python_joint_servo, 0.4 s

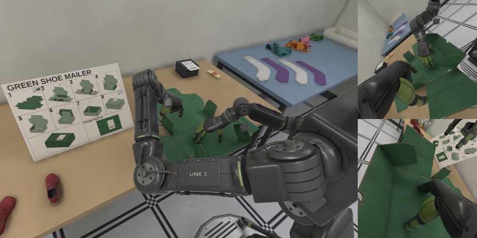R joints 26 19 -46 103 41 -69 -13, 418 6 796, 2 2 -100, 46 89 2, 96, tips 15 -12 123, 21 104 125, 4 106 126, -13 107 122, -28 103 103. L joints 50 37 -32 87 88 -94 -53, 487 188 955, -2 -2 -100, -4 100 -2, 51, tips 15 -3 124, 15 -94 126, 6 -44 74, -10 -40 66, -22 -39 59. Torso joints 431. Base. Camera -11 579 1516, 57 -49 -66, -57 -81 12
right.servo_j([0.461, 0.334, -0.805, 1.792, 0.716, -1.199, -0.224])
right.gripper.move(0.096)
right.move_thumb(0.015, -0.012, 0.123)
right.move_index(0.021, 0.104, 0.125)
right.move_middle(0.004, 0.106, 0.126)
right.move_ring(-0.013, 0.107, 0.122)
right.move_little(-0.028, 0.103, 0.103)
left.servo_j([0.873, 0.645, -0.563, 1.526, 1.531, -1.644, -0.921])
left.gripper.move(0.051)
left.move_thumb(0.015, -0.003, 0.124)
left.move_index(0.015, -0.094, 0.126)
left.move_middle(0.006, -0.044, 0.074)
left.move_ring(-0.010, -0.040, 0.066)
left.move_little(-0.022, -0.039, 0.059)
torso.move(0.431)
base.move(0.000, 0.000, 0.000)

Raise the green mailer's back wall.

right.servo_j([0.468, 0.325, -0.820, 1.764, 0.713, -1.224, -0.223])
right.move_index(0.021, 0.106, 0.125)
right.move_middle(0.005, 0.103, 0.127)
right.move_little(-0.028, 0.104, 0.103)
left.servo_j([1.025, 0.462, -0.655, 1.194, 1.456, -1.655, -1.026])
left.gripper.move(0.041)
left.move_thumb(0.015, -0.010, 0.124)
left.move_index(0.015, -0.088, 0.125)
